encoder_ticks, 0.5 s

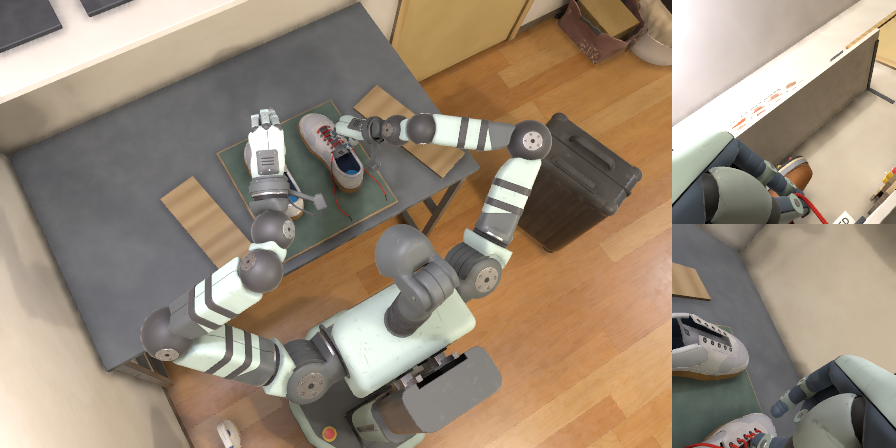R joints 137 50 53 117 40 3 -50, 520 -156 973, 15 8 -99, 86 48 17, 9, tips 13 24 105, 13 54 105, 5 37 63, -8 34 56. L joints 136 41 119 112 66 32 -40, 438 69 1405, 86 -38 -34, -31 15 -94, 0, tips 13 -35 105, 14 -42 105, 5 -37 56, -8 -35 50. Torso joints 639. Base. Camera -30 280 2260, 27 -23 -94, -51 -86 6
3605,2614,2653,3385,2498,2079,1475,9,13,24,105,13,54,105,5,37,63,-8,34,56,3597,2518,3403,3321,2798,2407,1595,0,13,-35,105,14,-42,105,5,-37,56,-8,-35,50,639,0,0,2048

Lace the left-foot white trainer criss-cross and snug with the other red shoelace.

3605,2614,2653,3385,2498,2079,1475,9,12,24,105,13,55,105,5,37,62,-8,33,55,3597,2518,3403,3321,2798,2407,1595,0,14,-42,103,15,-35,103,5,-37,56,-8,-35,50,639,0,0,2048
